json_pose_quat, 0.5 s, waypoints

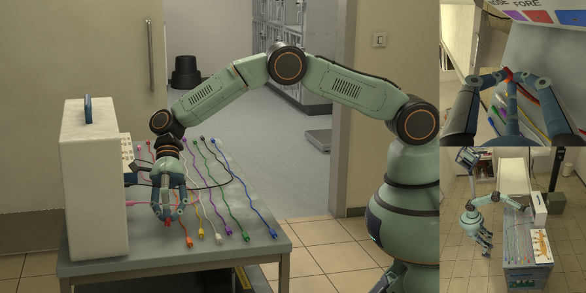R 607 227 53, -6 73 -68, -5 -68 -73, 10, tips 0 -19 147, 9 4 146, -9 4 146. Base. Camera 446 1472 621, 3 -95 -30, -100 -2 -1
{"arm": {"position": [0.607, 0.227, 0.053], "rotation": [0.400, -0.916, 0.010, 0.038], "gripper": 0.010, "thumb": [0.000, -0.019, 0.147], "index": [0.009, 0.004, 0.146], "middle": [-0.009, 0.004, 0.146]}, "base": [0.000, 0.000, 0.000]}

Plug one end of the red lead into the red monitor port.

{"arm": {"position": [0.613, 0.230, 0.057], "rotation": [0.429, -0.884, 0.184, 0.029], "gripper": 0.000, "index": [0.001, 0.003, 0.143], "middle": [-0.001, 0.002, 0.142]}}
